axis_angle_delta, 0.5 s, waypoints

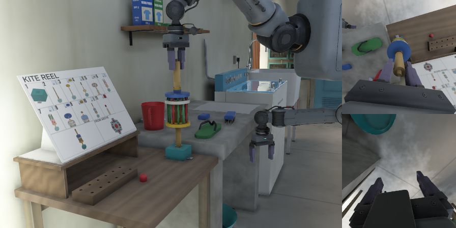R 389 51 598, 0 0 -100, 0 -100 0, 94. L 290 517 1072, 0 1 -100, -34 94 0, 35. Base. Camera -897 925 1147, 93 -30 -21, -31 -95 -3

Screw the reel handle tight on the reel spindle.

right position: 0.0 0.0 0.0
left position: 0.0 0.0 0.0; rotation: 0.01 -0.02 -1.00 1.0; gripper: 2.1
base: 0.0 0.0 0.0
